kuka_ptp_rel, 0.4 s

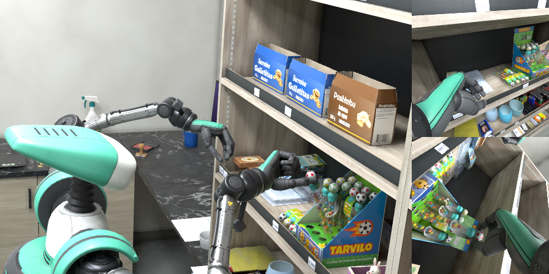R joints 91 67 -49 125 46 -50 -33, 529 -211 214, 95 -32 3, 31 94 12, 9, tips 15 29 124, 16 63 125, 7 45 63, -10 43 56, -22 41 51. L joints -8 109 43 112 118 -46 38, 472 196 124, 20 -56 -81, -95 10 -30, 5, tips 15 -37 125, 21 -57 125, 4 -57 125, -13 -57 122, -28 -60 109. Torso joints 294. Base. Camera -201 -1465 745, 33 89 -30, 94 -33 5

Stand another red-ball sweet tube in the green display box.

R: PTP_REL {A1 -0.22, A2 -0.81, A3 -0.33, A4 -1.27, A5 -0.41, A6 0.58, A7 -0.57}
R: GRIP(0.0)
R: SET_thumb({thumb_x -0.9, thumb_y -1.4, thumb_z -0.1})
L: PTP_REL {A1 -0.08, A2 0.08, A3 0.00, A4 -0.06, A5 0.04, A6 0.06, A7 -0.03}
L: GRIP(5.3)
